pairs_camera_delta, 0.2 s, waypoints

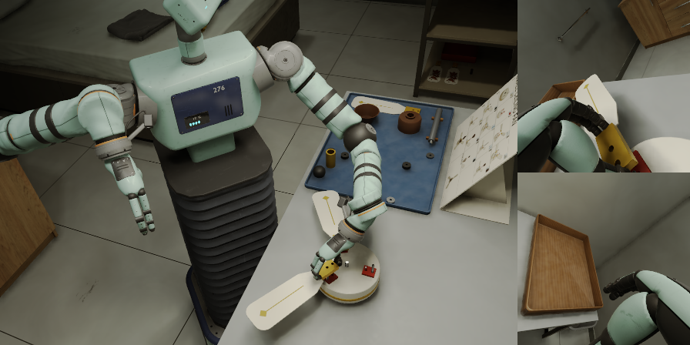R -219 71 929, 10 73 67, 37 60 -71, 81, tips 13 -10 103, 18 89 104, 3 90 105. L 170 239 1233, 1 72 69, 81 -41 42, 49, tips 12 -8 105, 18 -69 105, 3 -70 105. Base. Camera 1938, -10 -73 -67

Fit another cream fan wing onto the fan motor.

R: position x=+0 y=+0 z=+0 rotation rx=-0.1 ry=+0.0 rz=+0.0 | L: position x=+2 y=+1 z=+1 rotation rx=-0.5 ry=-0.4 rz=-0.2 grip=-15 thumb thumb_x=+2 thumb_y=-28 thumb_z=-5 index index_x=-1 index_y=+18 index_z=-3 middle middle_x=+0 middle_y=+10 middle_z=-2 | base forward=+0 left=+0 turn_left=+0.0
